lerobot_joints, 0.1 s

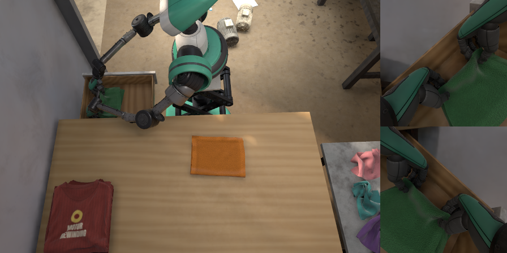R joints 67 7 -81 47 61 -50 31, 595 13 697, -28 9 -95, 93 26 -25, 7, tips 17 38 124, 21 60 126, 4 61 125, -12 60 121, -28 57 109. L joints 54 26 -57 62 54 -56 17, 590 143 693, -29 -11 -95, -94 22 26, 7, tips 17 -39 123, 20 -62 125, 4 -61 125, -13 -57 121, -28 -58 109. Torso joints 238. Base. Camera 64 895 2176, -1 -40 -92, -100 2 0
{"right_j1.pos": 67.3, "right_j2.pos": 7.1, "right_j3.pos": -80.6, "right_j4.pos": 46.5, "right_j5.pos": 60.7, "right_j6.pos": -49.7, "right_j7.pos": 31.3, "right_grip.pos": 7, "right_thumb_x.pos": 16.6, "right_thumb_y.pos": 38.3, "right_thumb_z.pos": 123.5, "right_index_x.pos": 21.0, "right_index_y.pos": 60.2, "right_index_z.pos": 125.6, "right_middle_x.pos": 3.9, "right_middle_y.pos": 60.6, "right_middle_z.pos": 125.5, "right_ring_x.pos": -12.0, "right_ring_y.pos": 60.0, "right_ring_z.pos": 120.6, "right_little_x.pos": -27.9, "right_little_y.pos": 56.8, "right_little_z.pos": 109.0, "left_j1.pos": 53.7, "left_j2.pos": 26.1, "left_j3.pos": -56.9, "left_j4.pos": 61.5, "left_j5.pos": 54.2, "left_j6.pos": -56.4, "left_j7.pos": 17.4, "left_grip.pos": 8, "left_thumb_x.pos": 17.1, "left_thumb_y.pos": -38.7, "left_thumb_z.pos": 123.2, "left_index_x.pos": 20.4, "left_index_y.pos": -61.7, "left_index_z.pos": 125.2, "left_middle_x.pos": 3.9, "left_middle_y.pos": -60.6, "left_middle_z.pos": 124.9, "left_ring_x.pos": -12.6, "left_ring_y.pos": -56.7, "left_ring_z.pos": 120.8, "left_little_x.pos": -27.9, "left_little_y.pos": -58.3, "left_little_z.pos": 109.1, "t1.pos": 238.4, "forward.pos": 0.0, "left.pos": 0.0, "turn_left.pos": 0.0}

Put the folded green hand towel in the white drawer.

{"right_j1.pos": 67.4, "right_j2.pos": 6.3, "right_j3.pos": -80.2, "right_j4.pos": 44.9, "right_j5.pos": 61.1, "right_j6.pos": -49.7, "right_j7.pos": 30.8, "right_grip.pos": 18, "right_thumb_x.pos": 15.0, "right_thumb_y.pos": 29.7, "right_thumb_z.pos": 124.5, "right_index_x.pos": 20.9, "right_index_y.pos": 64.2, "right_index_z.pos": 125.6, "right_middle_x.pos": 3.9, "right_middle_y.pos": 64.6, "right_middle_z.pos": 125.4, "right_ring_x.pos": -13.0, "right_ring_y.pos": 65.1, "right_ring_z.pos": 121.7, "right_little_x.pos": -27.4, "right_little_y.pos": 65.5, "right_little_z.pos": 109.0, "left_j1.pos": 54.3, "left_j2.pos": 25.2, "left_j3.pos": -56.9, "left_j4.pos": 59.7, "left_j5.pos": 54.8, "left_j6.pos": -56.6, "left_j7.pos": 16.5, "left_grip.pos": 18, "left_thumb_x.pos": 15.2, "left_thumb_y.pos": -30.0, "left_thumb_z.pos": 124.2, "left_index_x.pos": 21.4, "left_index_y.pos": -64.2, "left_index_z.pos": 125.1, "left_middle_x.pos": 3.8, "left_middle_y.pos": -64.6, "left_middle_z.pos": 124.8, "left_ring_x.pos": -12.6, "left_ring_y.pos": -65.4, "left_ring_z.pos": 121.8, "left_little_x.pos": -27.9, "left_little_y.pos": -66.5, "left_little_z.pos": 109.1, "t1.pos": 238.3, "forward.pos": 0.0, "left.pos": 0.0, "turn_left.pos": 0.0}
